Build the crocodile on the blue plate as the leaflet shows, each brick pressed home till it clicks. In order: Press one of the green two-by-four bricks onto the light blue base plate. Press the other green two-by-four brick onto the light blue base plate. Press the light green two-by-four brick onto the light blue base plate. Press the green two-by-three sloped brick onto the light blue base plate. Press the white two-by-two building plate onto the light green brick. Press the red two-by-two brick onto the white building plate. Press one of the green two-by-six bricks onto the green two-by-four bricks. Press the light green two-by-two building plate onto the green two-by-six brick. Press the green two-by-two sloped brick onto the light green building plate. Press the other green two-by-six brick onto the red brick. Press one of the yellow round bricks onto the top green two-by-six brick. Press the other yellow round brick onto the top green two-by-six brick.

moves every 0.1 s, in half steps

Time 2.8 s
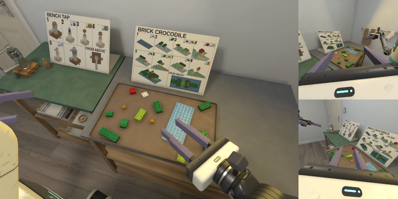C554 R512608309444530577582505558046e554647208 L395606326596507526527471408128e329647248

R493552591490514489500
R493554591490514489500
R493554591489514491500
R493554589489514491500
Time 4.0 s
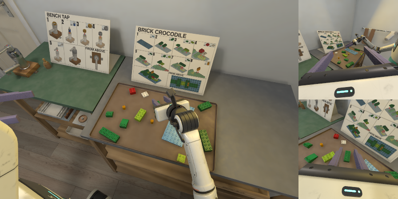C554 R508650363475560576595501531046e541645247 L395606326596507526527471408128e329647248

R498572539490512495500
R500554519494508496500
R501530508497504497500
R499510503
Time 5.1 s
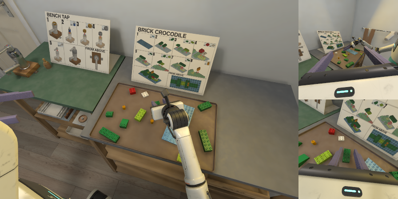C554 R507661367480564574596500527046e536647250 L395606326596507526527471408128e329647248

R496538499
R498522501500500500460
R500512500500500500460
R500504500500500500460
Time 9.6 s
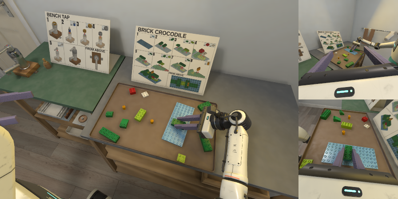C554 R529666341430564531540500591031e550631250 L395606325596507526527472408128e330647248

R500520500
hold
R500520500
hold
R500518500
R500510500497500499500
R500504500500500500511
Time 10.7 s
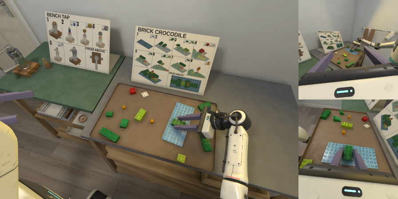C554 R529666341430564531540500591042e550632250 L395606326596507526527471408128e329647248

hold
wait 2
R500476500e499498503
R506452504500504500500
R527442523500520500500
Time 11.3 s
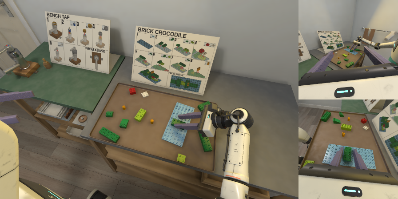C554 R529661341430564532542500591042e550631250 L395606326596507526527471408128e329647248

R553444539500536500536
R574458551500542500500
R583476558500542500500
R587494561500542500500
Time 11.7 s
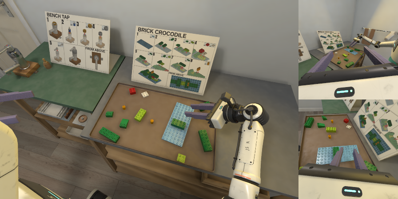C554 R544652351442564550566500575042e553626251 L395606326596507526527471408128e329647248

R589504562500544500500
R588516561500544500500
R585528556499542498500
R562536540501536497500
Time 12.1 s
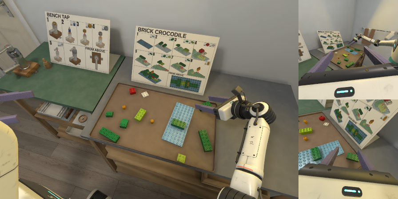C554 R563655364460564566586501551078e552620256 L395606326596507526527471408128e329647248

R536538524501526497500
R518528509499514498500
hold
hold
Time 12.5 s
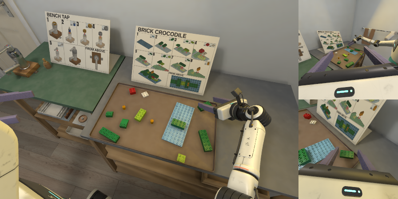C554 R568660367469564570591500540078e551622255 L395606326596507526527471408128e329647248

hold
hold
hold
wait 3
R496516501
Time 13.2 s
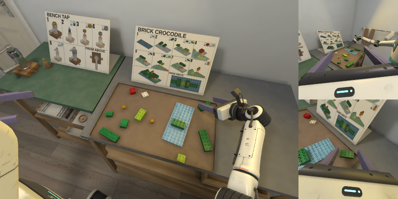C554 R568660367469564570591500540078e551622255 L395606326596507526527471408128e329647248

R494528502
R494528500
R498520501500500500460
R500512500500500500460
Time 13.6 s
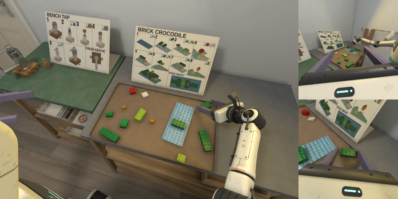C554 R567666367469565570591500540078e550624255 L395606326596507526527471408128e329647248

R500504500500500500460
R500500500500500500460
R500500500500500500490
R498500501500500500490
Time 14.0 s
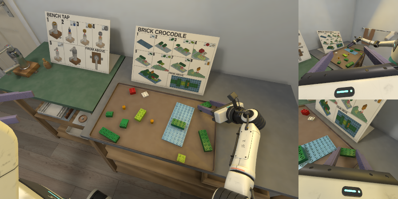C554 R567666367469564570591500540063e550624255 L395606326596507526527471408128e329647248

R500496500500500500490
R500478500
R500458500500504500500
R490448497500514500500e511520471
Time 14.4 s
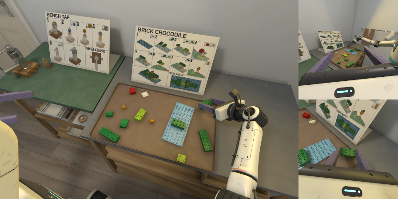C554 R567660367471565571593500538063e551624254 L395606326596507526527471408128e329647248

R480448492500524500500
R466458486500532500500
R452472483501538502500
R443486482501538502500
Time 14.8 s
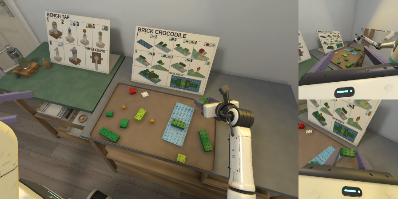C554 R558652364491565576599500513063e554632244 L395606326596507526527471408128e329647248

R440494480501538502500
R440502478501538502500
R440508478500538500500
R444518479500540500500
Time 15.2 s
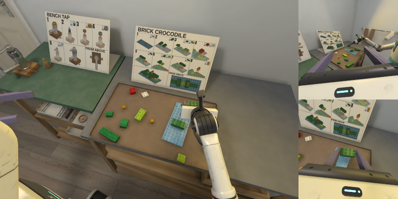C554 R545653359513564576599500484063e551639240 L395606326596507526527471408128e329647248

R448528478501542502500
R460534482501536502500e470522517
R477536489500526500500e498492513
R492526494500516500500e511482509
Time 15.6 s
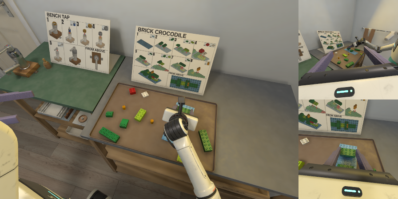C554 R538660356530564571592500461063e546643243 L395606326596507526527471408128e329647248

R499512498e508488504
hold
hold
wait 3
R500498500
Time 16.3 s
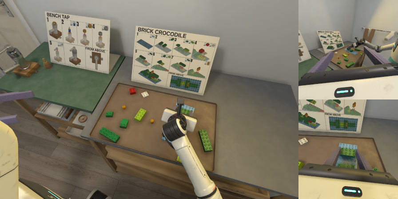C554 R538661356531564570591500459063e547641244 L395606326596507526527471408128e329647248

hold
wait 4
R499502498
R499506498
R499506498
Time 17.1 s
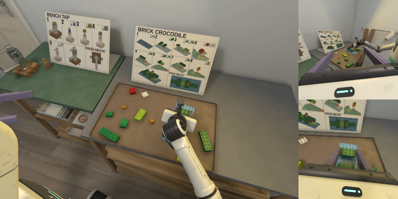C554 R538661356531564570591500460063e547642243 L395606326596507526527471408128e329647248

R500506500
R498508501e506496498
R498512501e508494497
R500510500e505496496
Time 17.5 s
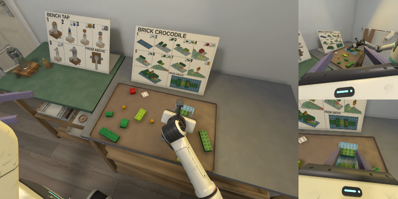C554 R538663356531564570591500459063e548641243 L395606326596507526527471408128e329647248

R500510500e503498497
hold
hold
hold
R500526500496500501500
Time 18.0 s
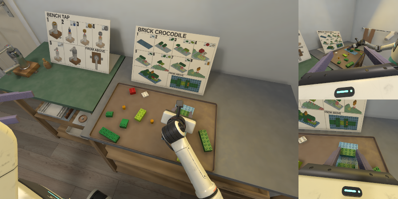C554 R538663356531563571591500460063e548641243 L395606325596507526527472408128e330647248

R500540500494500502500e501502497
R501544497492500503500e501500497
R501542497489500506500
hold
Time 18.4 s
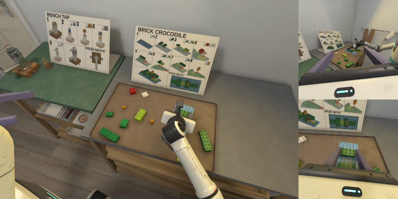C554 R538664356531564571591500460063e549640243 L395606325596507526527472408128e330647248

R501540497
R501530496492500503500
R501520496494500502500
R501518496
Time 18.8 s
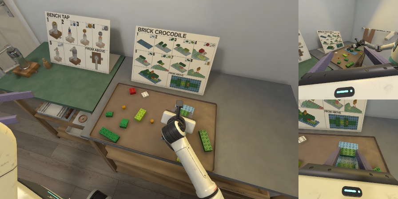C554 R538664356531564571591500460063e549640243 L395606325596507526527471408128e330647248

R499518496496500501500
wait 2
R499510498498500501500
R499502498500500500511
hold
R502500499
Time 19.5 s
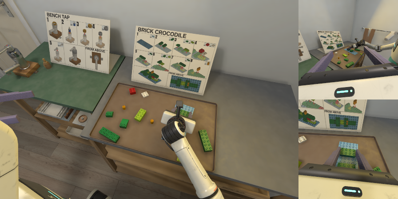C554 R538664356531563571591500460063e549640243 L395606326596507526527471408128e330647248

hold
hold
hold
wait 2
R498478501
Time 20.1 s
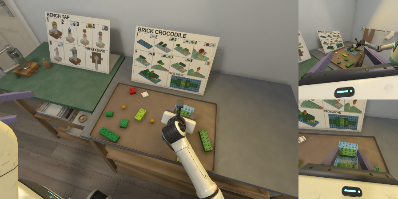C554 R538664356531563571591500460074e549640243 L395606326596507526527471408128e329647248

R494456500
R470446500498502501500e502470531
R442450499496504501472e502448550
R422462499494504502500e497440558
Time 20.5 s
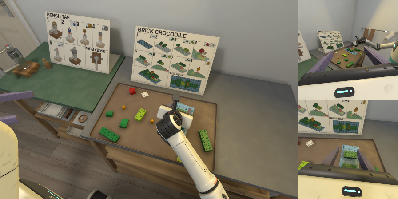C554 R531654356532564570591500458074e550633249 L395606326596507526527471408128e329647248

R411478499494504502500e487442560
R406490498494504502500e476442561
R406498498495504504500e470442559
R407504500497504503500e464444557
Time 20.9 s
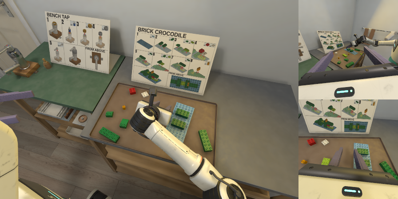C554 R511651355533567566590500455046e545620263 L395606326596507526527472408128e330647248

R409510500496504501500e454448556
R410520497494504502500e444458553
R415528498495502504500e443476543
R439534500497502503500e453484531
